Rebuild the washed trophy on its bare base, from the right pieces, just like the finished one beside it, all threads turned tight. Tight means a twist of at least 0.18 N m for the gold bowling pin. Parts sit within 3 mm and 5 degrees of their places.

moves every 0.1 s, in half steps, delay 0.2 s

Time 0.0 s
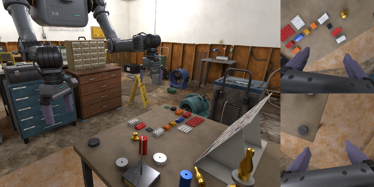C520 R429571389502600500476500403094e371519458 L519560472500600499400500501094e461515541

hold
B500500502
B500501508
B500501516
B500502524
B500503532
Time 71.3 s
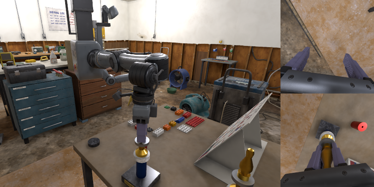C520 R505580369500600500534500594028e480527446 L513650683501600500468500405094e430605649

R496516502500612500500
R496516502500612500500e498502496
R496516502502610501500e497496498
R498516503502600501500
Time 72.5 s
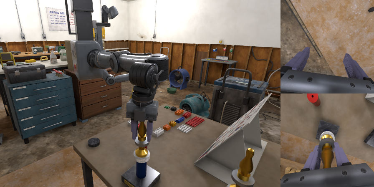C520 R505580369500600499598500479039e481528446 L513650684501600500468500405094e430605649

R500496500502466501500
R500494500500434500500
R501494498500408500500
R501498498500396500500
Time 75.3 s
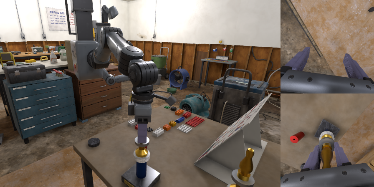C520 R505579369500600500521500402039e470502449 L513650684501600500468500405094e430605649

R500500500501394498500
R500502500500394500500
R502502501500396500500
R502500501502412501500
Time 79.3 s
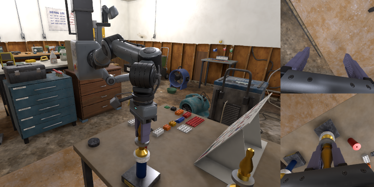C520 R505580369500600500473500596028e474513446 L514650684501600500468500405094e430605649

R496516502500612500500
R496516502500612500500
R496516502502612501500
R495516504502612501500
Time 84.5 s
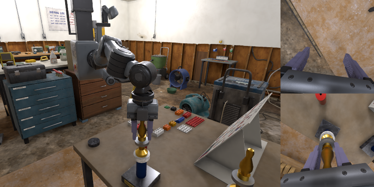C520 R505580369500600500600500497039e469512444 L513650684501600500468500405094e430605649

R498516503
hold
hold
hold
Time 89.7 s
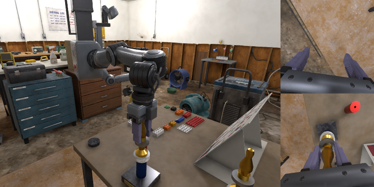C520 R505580369500600500548500587039e476517446 L513650684501600500468500405094e430605649

R500500500500394500500
R500502500500394500500
R500500500500394500500
R500500500500394500500
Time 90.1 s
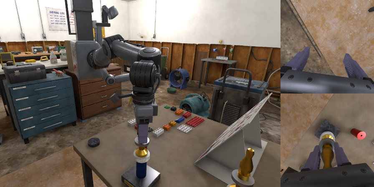C520 R505580369500600500470500595039e472509447 L513650684501600500468500405094e430605649

R500500500500394500500
R500500500500394500500
R501498498501394498500
R501500498501394498500
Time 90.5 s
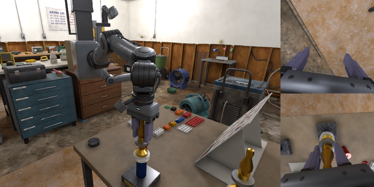C520 R505580369499600500410499544039e470504448 L513650684501600500468500405094e430605649

R500500500498394499500
R500500500498394499500
R500500500500394500500
R500500500502394501500
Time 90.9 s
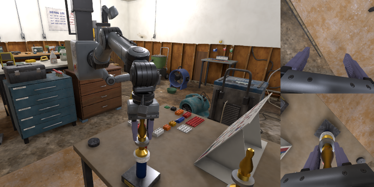C520 R505580369500600500407500464039e469502449 L513650684501600500468500405094e430605649

R500500500500394500500
R500502500501394498500
R500500500501394498500
R500500500500394500500
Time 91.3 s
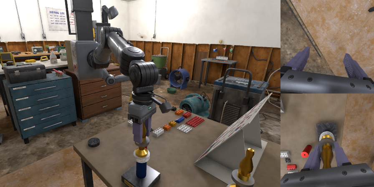C520 R505580369500600500461500408039e470502449 L513650684501600500468500405094e430605649

R500500500500394500500
R500500500500394500500
R500500500500394500500
R500500500500396500500
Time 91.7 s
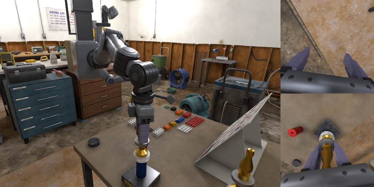C520 R505580369500600500541500409039e470506447 L513650684501600500468500405094e430605649

R500502500502394501500
R500500500502396501500
R500500500500412500500
R500500500500434500500
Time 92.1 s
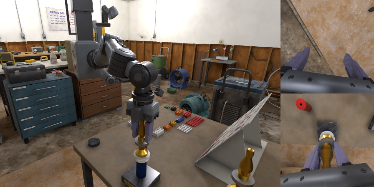C520 R505580369500600500594500466039e469512444 L513650684501600500468500405094e430605649

R501502503502464501500
R501500503500488500500
R500500500
hold
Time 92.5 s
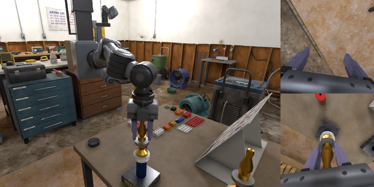C520 R505580369500600499600500497039e468514443 L513650684501600500468500405094e430605649

R500504500
R497512501
R497522501
R499518502
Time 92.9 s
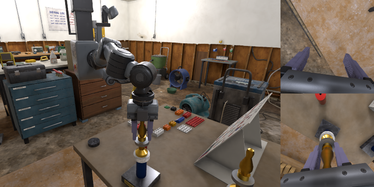C520 R505581369500600499600500497039e468514443 L513650684501600500468500405094e430605649

R498518503503500499484
R497518505504500500500
hold
hold
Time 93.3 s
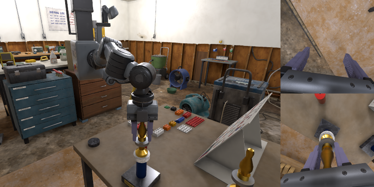C520 R505581369501600499600499497039e468514443 L513650684501600500469500405094e430605649

hold
hold
R496518502503506502500
R496518502503536502500
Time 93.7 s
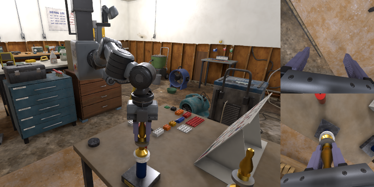C520 R505581369501600499600499497028e468514443 L513650684501600500468500405094e430605649

R496518502503568502500
R495518504502592501500
R497518505503606499500
R498518503503612499500
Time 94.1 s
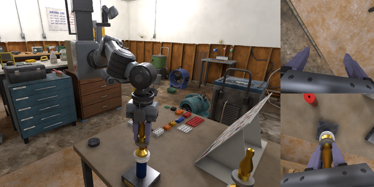C520 R505581369500600499589499455028e470510445 L513650684501600500468500405094e430605649

R498518503503612499500
R496518502504612498500
R499518502502612497500
R499518502501612498500
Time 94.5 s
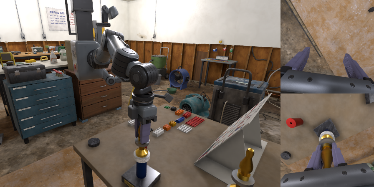C520 R505581369499600499517499401028e471505448 L513650684501600500468500405094e430605649

R499518502501614498500
R499518502500614496500
R497518501499612497500
R497518501499612497500
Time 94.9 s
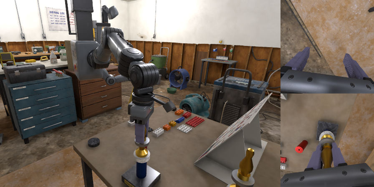C520 R505581369499600500438499422028e470502449 L513650684501600500469500405094e430605649

R497518501499612497500
R497518501501612498500
R497518501500612500500
R497518501500612500500
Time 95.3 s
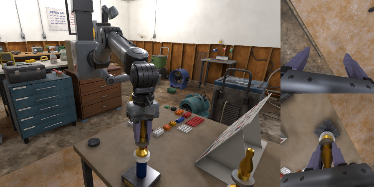C520 R505581369500600500401500483028e469502449 L513650684501600500468500405094e430605649

R496518500500612500500
R496518500500612500500e500518491
R496518500500612500500e500520491
R497518501500612500500e506528490
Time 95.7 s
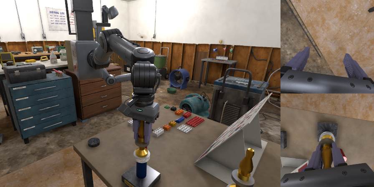C520 R505581369500600500421500562028e470505448 L514650684501600500469500405094e430605649

R497518501498612499500e509536489
R496518500498612499500e512538491
R496516500500612500500e512540491
R496516500500614500500e516540496
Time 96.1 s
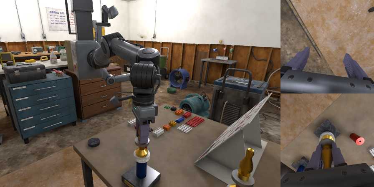C520 R505581369500600500493500600028e473511446 L514650684501600500468500405094e430605649

R496516500500614500500e518544496
R496516500500612500500e520548497
R496516502499612502500
R496516502499612502500
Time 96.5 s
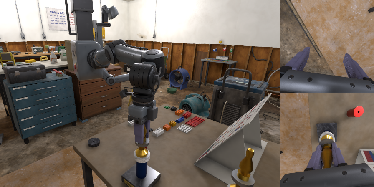C520 R505581369500600500577500564028e477519446 L514650684501600500468500405094e430605649

R495516501499610502500
R496516500499600502500
R495516501499584502511
R495516501499550502500
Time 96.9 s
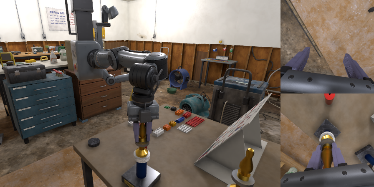C520 R505581369500600500600500500028e479525446 L514650684501600500468500405094e430605649

hold
hold
hold
R496516502
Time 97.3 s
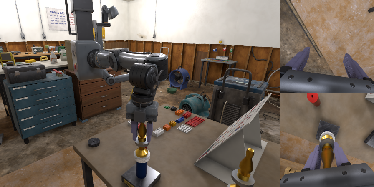C520 R505581369500600500598500479039e480526446 L513650684501600500468500405094e430605649

R496514502
R497506501503486499500
R498496499503466499500
R499494497500434500500
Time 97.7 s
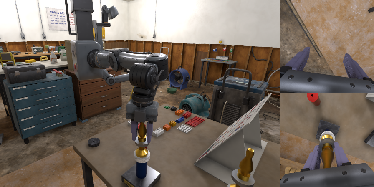C520 R505581369500600500598500483039e480525446 L513650684501600500468500405094e430605649

R501496498500406500500
R503498499500396500500
R502498501500394500500
R500500500500392500500
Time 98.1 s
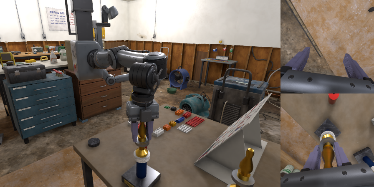C520 R505580369500600500585500553039e478521446 L513650684501600500468500405094e430605649

R500500500500394500500
R500500500500394500500
R500500500500394500500
R498500499500394500500
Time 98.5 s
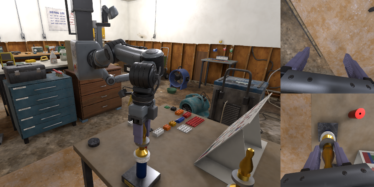C520 R505580369500600500530500595039e475514446 L513650684501600500468500405094e430605649

R500500500500394500500
R500500500500394500500
R500500500500394500500
R500500500500394500500
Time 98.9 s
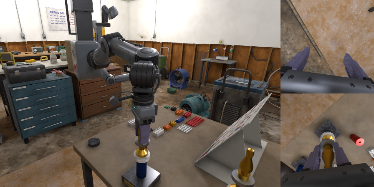C520 R505580369500600500451500587039e471507447 L513650684501600500468500405094e430605649

R500500500500394500500
R500500500500394500500
R500500500500394500500
R500500500501394498500
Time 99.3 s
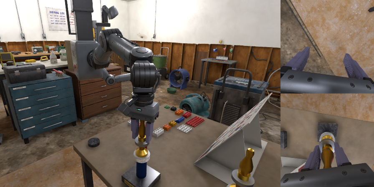C520 R505580369499600500403499525039e470503448 L513650684501600500468500405094e430605649

R500500500501394498500
R500500500500394500500
R501500498500394500500
R500500500500394500500
